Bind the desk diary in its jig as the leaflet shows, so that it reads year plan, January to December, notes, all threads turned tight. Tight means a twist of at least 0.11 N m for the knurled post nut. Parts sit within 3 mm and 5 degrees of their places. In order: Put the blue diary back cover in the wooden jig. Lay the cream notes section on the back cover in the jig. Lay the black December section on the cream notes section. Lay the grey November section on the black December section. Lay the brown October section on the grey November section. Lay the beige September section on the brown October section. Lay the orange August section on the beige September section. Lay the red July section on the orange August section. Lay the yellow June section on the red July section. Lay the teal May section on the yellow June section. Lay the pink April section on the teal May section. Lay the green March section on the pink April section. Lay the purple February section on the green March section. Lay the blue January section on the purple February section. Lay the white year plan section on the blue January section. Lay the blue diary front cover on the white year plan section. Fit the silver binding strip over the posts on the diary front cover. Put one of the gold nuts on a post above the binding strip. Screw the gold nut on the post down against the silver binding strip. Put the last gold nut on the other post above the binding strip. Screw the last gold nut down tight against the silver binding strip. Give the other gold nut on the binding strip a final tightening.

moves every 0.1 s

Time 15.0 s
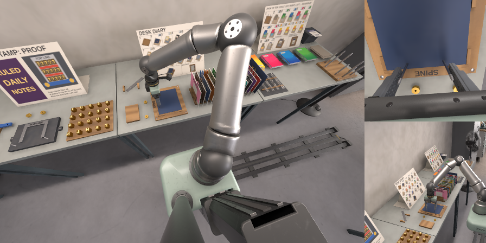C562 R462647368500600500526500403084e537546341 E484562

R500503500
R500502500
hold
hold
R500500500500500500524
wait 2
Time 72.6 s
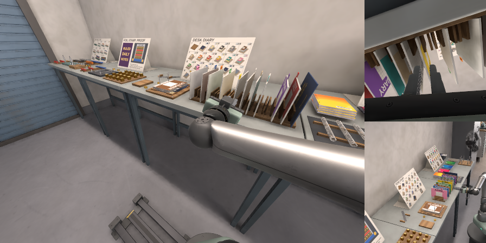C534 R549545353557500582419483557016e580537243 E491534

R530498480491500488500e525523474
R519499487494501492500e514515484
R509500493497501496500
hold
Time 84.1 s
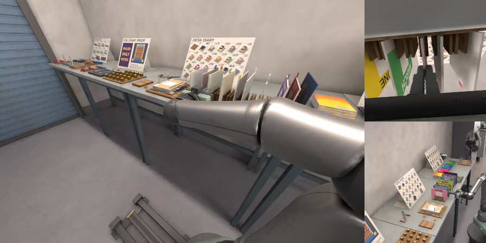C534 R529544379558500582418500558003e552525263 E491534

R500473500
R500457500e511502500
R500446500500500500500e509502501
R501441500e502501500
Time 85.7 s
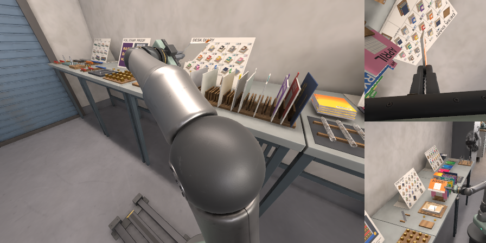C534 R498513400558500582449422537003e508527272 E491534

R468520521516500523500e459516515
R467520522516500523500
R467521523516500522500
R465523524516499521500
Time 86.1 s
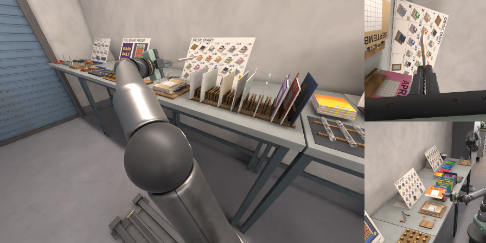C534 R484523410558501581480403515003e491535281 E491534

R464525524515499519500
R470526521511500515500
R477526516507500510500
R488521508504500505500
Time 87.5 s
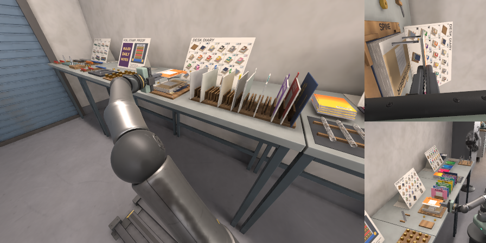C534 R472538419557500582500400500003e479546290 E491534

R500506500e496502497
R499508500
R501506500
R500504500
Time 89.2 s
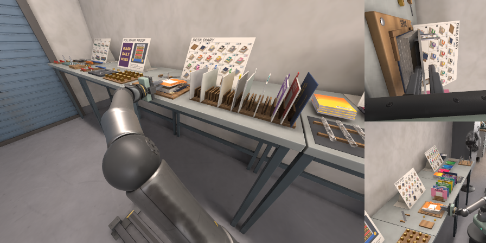C534 R472549418557500582500400500012e477546286 E491534

R503497472e507486475
R508496470499500499504e511484473
R514496475497500495500
R521498481494501491500
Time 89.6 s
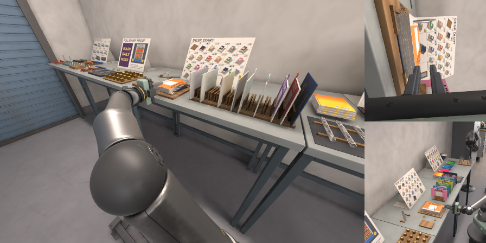C534 R475547405557500582497400502016e482539275 E491534

R533499477491501488500
R543499470489500485500
R549498466489500484500
R549499466489501484500
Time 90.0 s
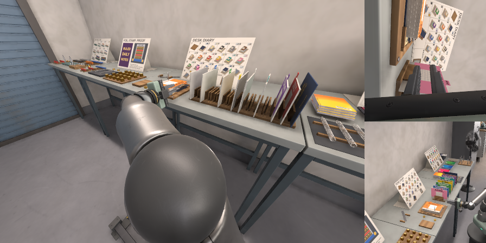C534 R492547392557500582476404517016e502528266 E491534

R547499469489501485500
R544501472489501485500
R545500471490501485500e592501514
R548498468489501484500
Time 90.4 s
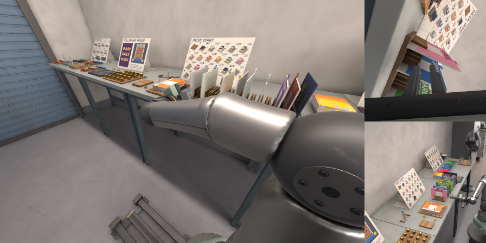C534 R512547379557500582455417532016e541524269 E491534

R551496466489501484500
R551497466489501483500
R551497465489501483500e566526483
R551497465489501483500e561530477
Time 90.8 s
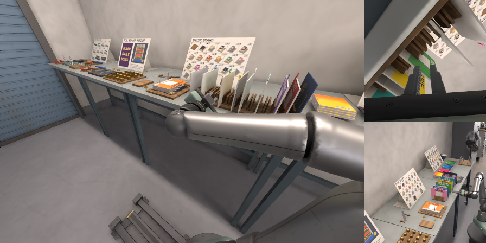C534 R534546364556500583436437544016e576533266 E491534

R551498465489501483500e555533470
R551498465488502483500e549535464
R552497465488502483500e544539459
R552497465488501483500e539544455
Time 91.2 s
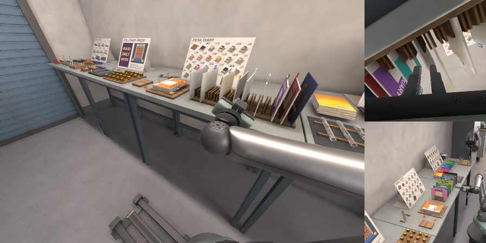C534 R553546350557500582424461553016e598550251 E491534

R550498465489501484500e533547453
R549498466489501484500e527549453
R542498471490500486500e518544459
R532499478493500489500e511535470
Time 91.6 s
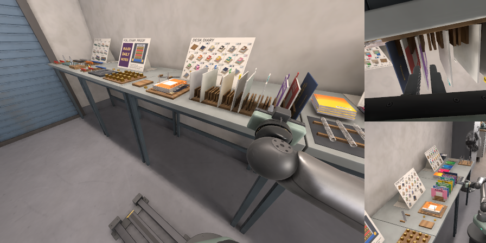C534 R576545334557500582418493557016e610571231 E491534

R519499487496501493500
R508500494
R502500499
R501500500
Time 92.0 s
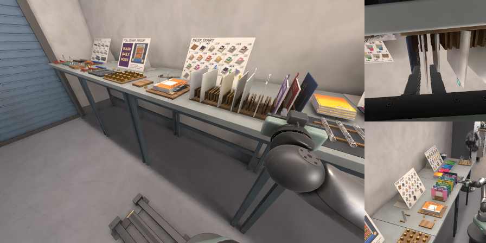C534 R582545330558500582418500558016e612576226 E491534

hold
hold
R501500502
R507500510
R513500517e504502509
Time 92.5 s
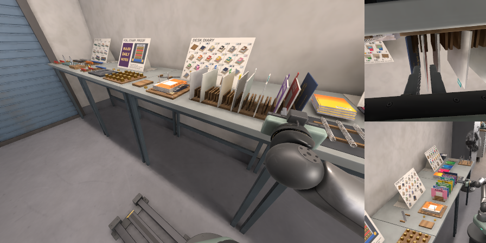C534 R582545331558500582418500558016e612576227 E491534

R513500517499500500500e505502509
R509500513e503501507
R504499507
R501500502
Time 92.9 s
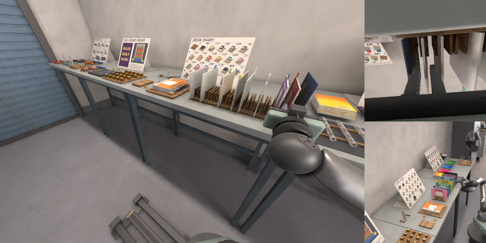C534 R587544338558500582418500558016e613576230 E491534

hold
R500500500500500500484
R500500500
hold
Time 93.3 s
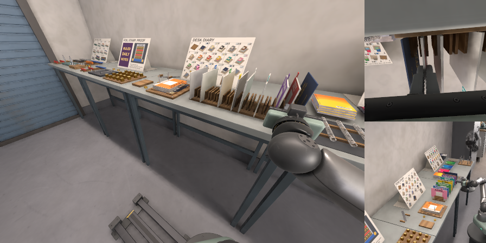C534 R587544338558500582418500558003e613576230 E491534

hold
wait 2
R500487500
R500471500e495488503
R500455500e492481507
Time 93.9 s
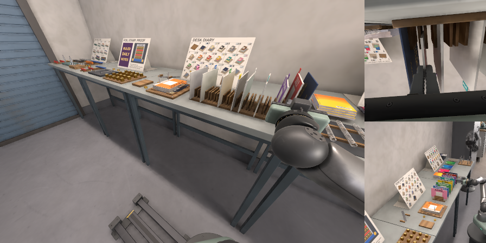C534 R587538338558501582418500558003e612573231 E491534

R500444500e489476509
R500437500e486472511
R499437500e484472512
R498443500502500500500e484474512
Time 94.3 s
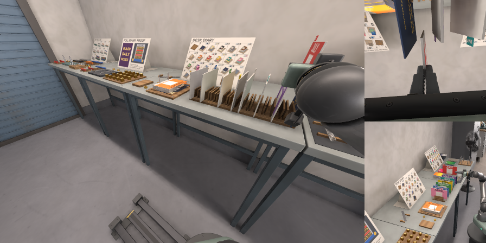C534 R587512338558501582418500558003e606562236 E491534

R495451503503500501500e484476513
R485470511504500503500e484477515
R471489520505500506500e483478518
R460501528506500508500e479476522
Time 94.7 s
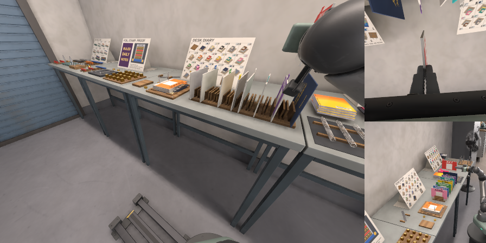C534 R580498343558500582419493558003e598551243 E491534

R452506533508500511500e475474526
R449508535510500513500e472473528
R449508535510500514500e468473527
R450508534511500515500e465475526
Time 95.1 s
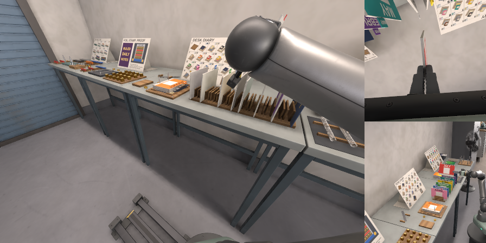C534 R559501358558500581422470555003e585539255 E491534

R450508534512499516500e462477525
R451507533512499516500e457479523
R451507533512499517500e452480520
R451508533512499517500e446482517
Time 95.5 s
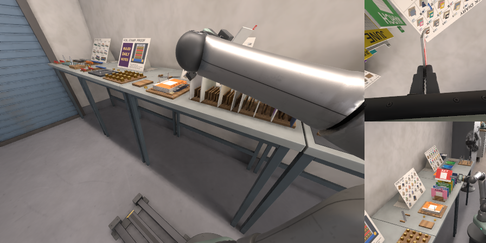C534 R537505373558500582434442547003e566529265 E491534

R451508534512500517500e439484512
R451508534512500517500
R452507533513499517500
R453506531512499517500
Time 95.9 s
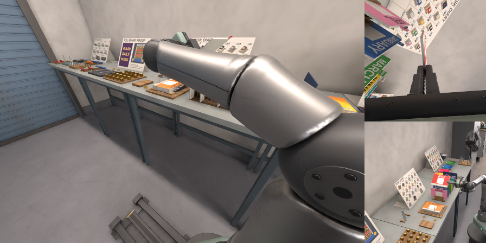C534 R516508388558500581452419534003e534523268 E491534

R455506530511499516500e412509503
R453506532511499515500e425517517
R453508535511500516500e437523529
R450511536511500515500
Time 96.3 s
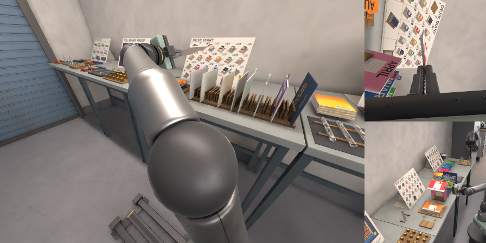C534 R495511402558500582474405519003e499530274 E491534

R451515535511499514500
R455525532509499513500
R462536528508499511500
R474542520507500509500
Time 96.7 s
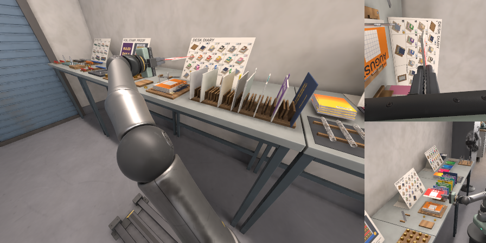C534 R475522416557500582494400505003e482543290 E491534

R486541510505500507500e482514501
R495532503
R499522501
R501511500
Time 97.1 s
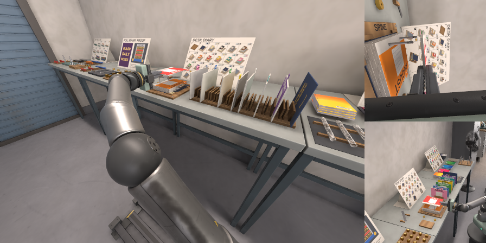C534 R472536419557500582500400500003e476547289 E491534

R500505500500500500500
hold
hold
hold
R500501499
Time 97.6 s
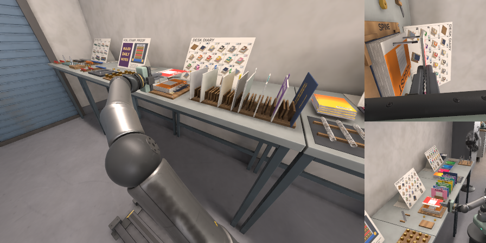C534 R472538419557500582500400501003e476547289 E491534

R501502499
R501504500
R500506500
R500507500
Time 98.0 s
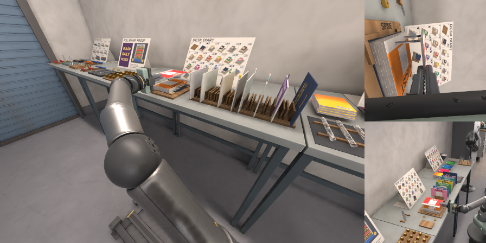C534 R472539418557500582500400500003e476547288 E491534

R500507500
hold
R500502500
hold
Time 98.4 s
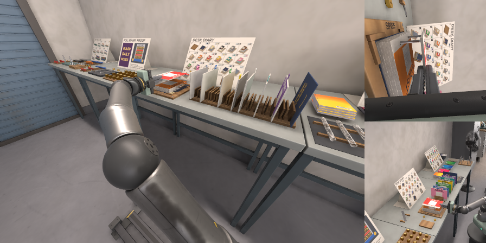C534 R472541418557500582500400500003e476547288 E491534

R500500500
R500501500
R500507500
R500512500
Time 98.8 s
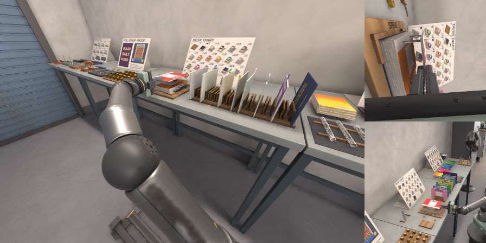C534 R472543418557500582500400500003e475548288 E491534

R500513500
R499514500499500500510
R499510500498501501508
hold
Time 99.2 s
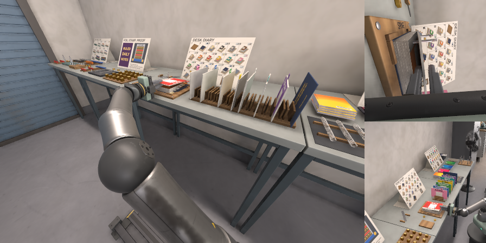C534 R472547419558499582500400499012e474549287 E491534

hold
R500500498
R500500489
R501499479
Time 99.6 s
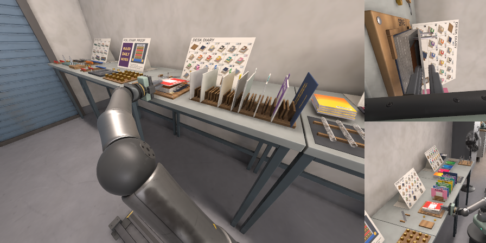C534 R472547415558500582500400500012e474547286 E491534

R504497473e506487474
R508496473499500499504e509486473
R511497479496500495500
R517498484493500490500
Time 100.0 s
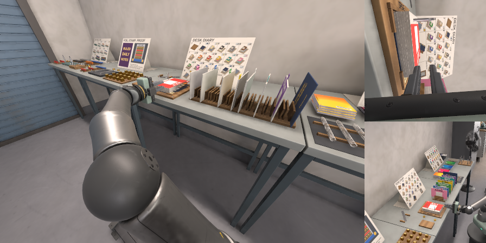C534 R476546405557500582495400504016e478541275 E491534

R526499481490500485500
R536499475487501482500
R542499472486501480500
R542499471486500479500e552476480
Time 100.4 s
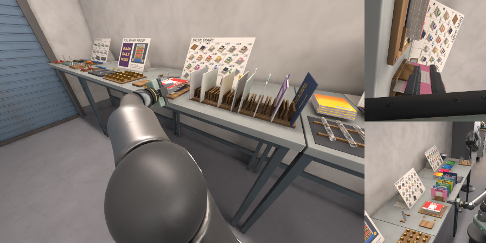C534 R491546394557500582467408523016e493532266 E491534

R539499473486500481500
R536499476488501483500
R534499479489501484500
R530500480489501485500e583495525
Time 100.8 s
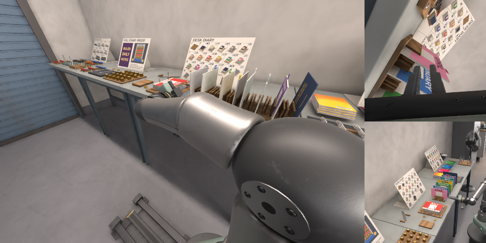C534 R506546383557500582445426538016e524524266 E491534

R529500481490501486500e571502521
R533498478490501485500e563507510
R539498474488501482500
R543497471486501480500
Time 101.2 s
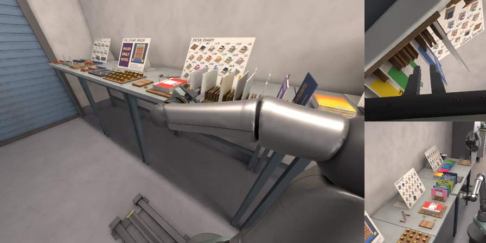C534 R521546373557501582429450549016e556527272 E491534

R544497470486501479500
R544497470486501479500e555522484
R544497471486501479500e551524480
R539498474487501481500e541522478
